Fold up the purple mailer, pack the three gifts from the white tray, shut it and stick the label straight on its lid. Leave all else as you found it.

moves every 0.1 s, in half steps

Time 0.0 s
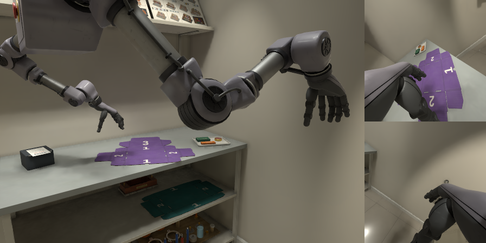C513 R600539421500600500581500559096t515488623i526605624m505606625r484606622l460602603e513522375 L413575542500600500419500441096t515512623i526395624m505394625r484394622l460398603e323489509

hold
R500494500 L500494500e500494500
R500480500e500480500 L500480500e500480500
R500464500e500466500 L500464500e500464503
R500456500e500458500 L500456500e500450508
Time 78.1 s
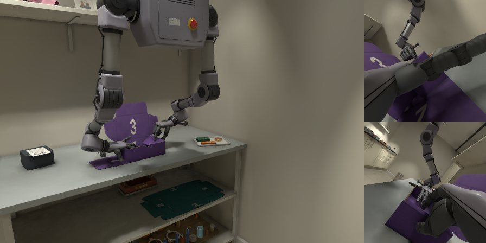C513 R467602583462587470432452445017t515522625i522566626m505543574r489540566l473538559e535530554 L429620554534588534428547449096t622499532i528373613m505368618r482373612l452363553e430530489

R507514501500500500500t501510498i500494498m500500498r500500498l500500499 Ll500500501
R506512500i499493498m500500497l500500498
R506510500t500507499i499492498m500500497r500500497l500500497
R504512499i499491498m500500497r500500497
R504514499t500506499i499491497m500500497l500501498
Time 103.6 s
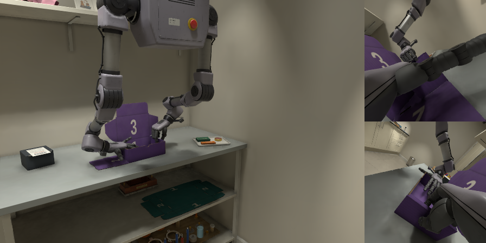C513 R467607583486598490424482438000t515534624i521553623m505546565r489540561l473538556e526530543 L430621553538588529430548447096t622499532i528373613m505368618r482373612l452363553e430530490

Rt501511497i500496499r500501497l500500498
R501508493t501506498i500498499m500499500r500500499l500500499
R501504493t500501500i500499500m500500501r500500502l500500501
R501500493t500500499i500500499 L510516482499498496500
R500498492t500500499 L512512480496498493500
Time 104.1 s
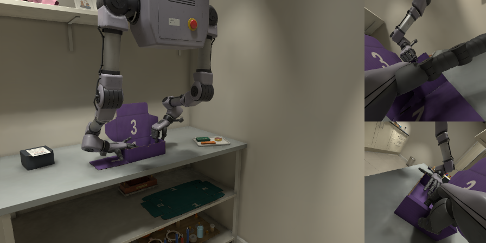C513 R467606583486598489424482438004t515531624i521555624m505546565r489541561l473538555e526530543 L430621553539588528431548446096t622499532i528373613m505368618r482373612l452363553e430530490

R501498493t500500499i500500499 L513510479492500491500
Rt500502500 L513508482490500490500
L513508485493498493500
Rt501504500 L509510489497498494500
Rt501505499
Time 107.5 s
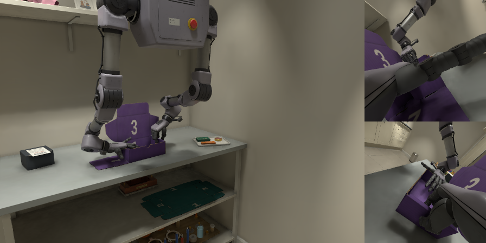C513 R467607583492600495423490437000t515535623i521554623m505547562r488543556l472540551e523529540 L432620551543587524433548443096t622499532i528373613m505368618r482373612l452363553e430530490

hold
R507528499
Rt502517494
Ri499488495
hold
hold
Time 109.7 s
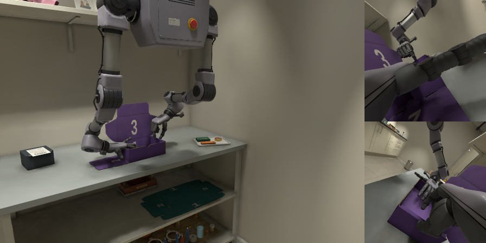C513 R467596582481597485425476439014t515526624i522567625m505543574r489540566l473537559e529529541 L432620551543587524433549443096t622499532i528373613m505368618r482373612l452363553e430530490

R490462487486500517500
R490474487486500517500
R494488491491500511500
hold
R501502499
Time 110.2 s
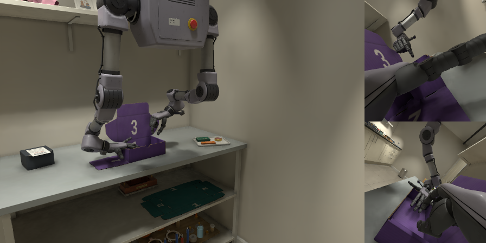C513 R464590580471593477428463441014t515526624i522567625m505543574r489540566l473537559e532530543 L432620551543587524433549443096t622499532i528373613m505368618r482373612l452363553e430530490

hold
hold
hold
L510496493
L509480494
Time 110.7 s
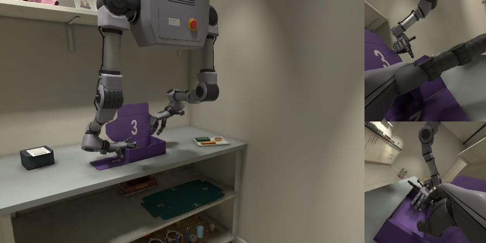C513 R464590580471593477428462441014t515526624i522567625m505543574r489540566l473537559e532530543 L433619550543587523433548443096t622499532i528373613m505368618r482373612l452363554e430530489

L496454490
R494502497499500501500 L475430486500500503500
R465506478494500506500 L456424475496500510500
R440514461491500511500 L442430470493500518500
R433526460490500515500 L430432468491498523500
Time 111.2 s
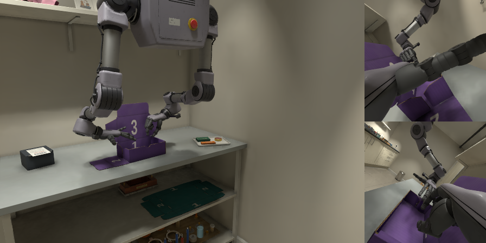C513 R455592574465590472431455443014t515526624i522567625m505543574r489540566l473537559e527529542 L422601544534592520429539441096t622499532i528373613m505368618r482373612l452363554e433529472

R449544468489500514500 L427436468491498525500
R472560483 L427436468490500527500
R489570494501502499500 L430440471491500525500
R499566499506500494500 L456464481494500514500
R503558500506500494500 L486490494499500504500
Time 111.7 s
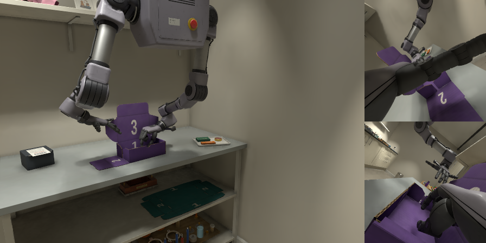C513 R450608571463588470432452444014t515526624i522567625m505543574r489540566l473537559e519530548 L406587537516598513424521439096t622499532i528373613m505368618r482373612l452363554e425523458

R503546503506500494500
R500534500
R499516499 L500500500
R500510497t499496501
Rt499494502
Rt499492502
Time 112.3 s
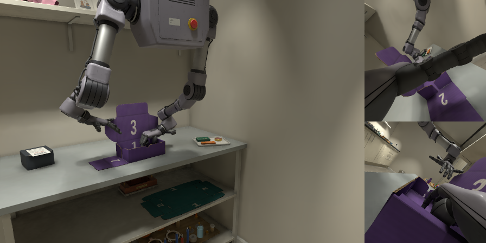C513 R450614572465589472431455443008t516532623i522567625m505543574r489540566l473537559e517530552 L406588538516598513424521439096t622499532i528373613m505368618r482373612l452363554e425523458

Rt499491503
R497506494500500500500t498490503
Rt498488503 L497500497
Rt498487503 L496500496
Rt498486502
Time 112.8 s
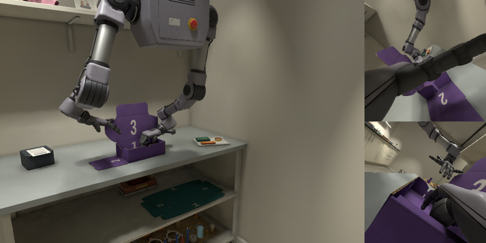C513 R450613572466590472431456443009t516531624i522567625m505543574r489540566l473537559e517530551 L406588537516598513424521439096t622499532i528373613m505368618r482373612l452363554e425523458

Rt497486502
Rt497485502
Rt497484502
Rt497483502 Lt499502504i500502501m500501501
Rt496483502 Lt490511531i499507504m500522507r501509504l500501503
Rt496482502 Lt470517559i499513508m500560500r504546508l504516529
Rt496481502 Lt442516570i498517509m500579471r507580482l512555546
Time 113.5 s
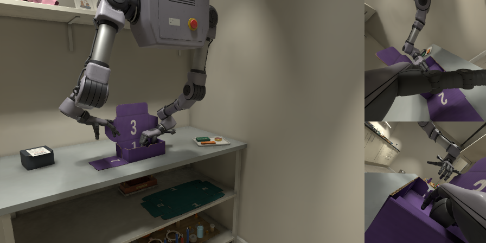C513 R450613571466590472431456443010t516529624i522567625m505543574r489540566l473537559e517530551 L406588537516598513424521439096t603514579i527383619m505415623r485406621l455373575e425523458

Lt417505557i499515507m500559451r505571453l518586521
Rt496480502 Lt430496532m500525459r502536452l516578476
Rt496480502
Rt495479502 Lm500501494r500501492l502511478
Lt490499500r500499495l500501494
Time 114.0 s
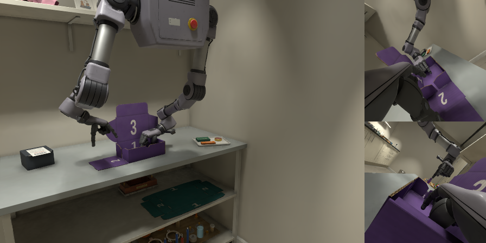C513 R450613571466590472431456443011t516529624i522567625m505543574r489540566l473537559e517530551 L406588537516598513424521439072t522513623i526395624m505457575r489461569l473462564e425523458

Rt495478501 Ll500500495
Rt495478501 Lt495500500
Rt495477501
hold
Rt495477501
Rt495476501
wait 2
Rt494476501 L500502497t500497501i500502501
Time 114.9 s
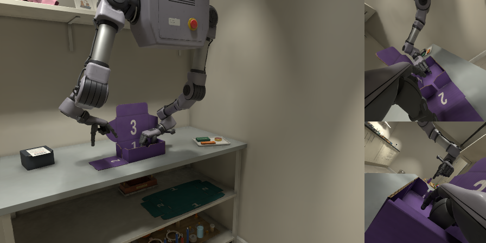C513 R449613571466590472431456443013t516527624i522567625m505543574r489540566l473537559e517530551 L406588537516598513424521439071t515513623i526395625m505457574r489460566l473462560e425523458

Rt494475501 L492506491499500501500t500490502i499508501
L483510483497500503500t500488501i499511501
R503512500 L480512480496498504500t500487500i499511500
L480514480t500489495i499510496
L480514480497500503500t500489490i499510491
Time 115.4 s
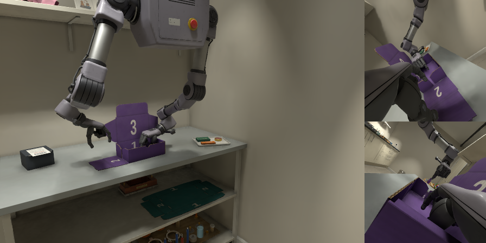C513 R449613571466590472431456443013t515527624i522567625m505543574r489540566l473537559e517530551 L401591532514598511424518437044t515494622i524413623m505457574r489460566l473462560e422521456

R503512500500500500500 L479512481499500504500t500490487i499510488
L480514480499500504500t500490489i499509488
L482516479496498504500t500491494i499509493
L483518483t500490497i499509497
L485520484497500503500t500496498i500505498
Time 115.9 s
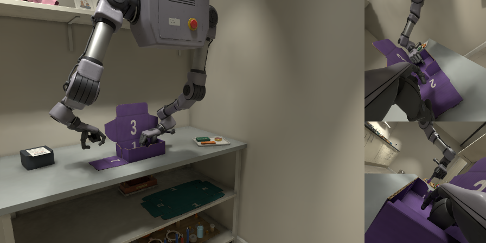C513 R449613571466590472430456444013t515527624i522567625m505543574r489540566l473537559e517530551 L396595527511599509424514437020t515478609i523429610m505457574r489460566l473462560e418520454

L487522487t501490497i499511496m500500498r500500498l500500498
L490528490t500500501i500502500m500499500r500500499l500501500
L494530494t500500501m500500501
L497530497500500503500t500497499i500505499m500500499l500499500
L500532500t500502500i500499501m500500501r500500501l500499500
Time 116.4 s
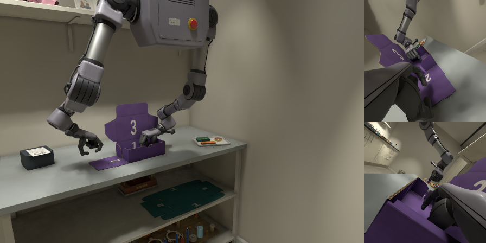C513 R449613571466590472430456444013t515527624i522567625m505543574r489540566l473537559e517530551 L394603525509599508424512437012t516473608i522436608m505457573r489460565l473462559e418521457

Rt495476500 L500532500t500501500i500498501
L500530500m500500501
L500532500
R504512501 L501532501
L501530501
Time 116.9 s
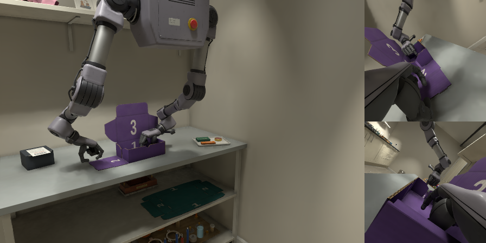C513 R449613571466590472430456444014t515526623i522567625m505543574r489540566l473537559e516530551 L394612525509599508424512437016t516475608i523432610m505457574r489460566l473462559e419524463

L501528499
L500526500
Rt496477502 L504526504
L511528509
L517518514
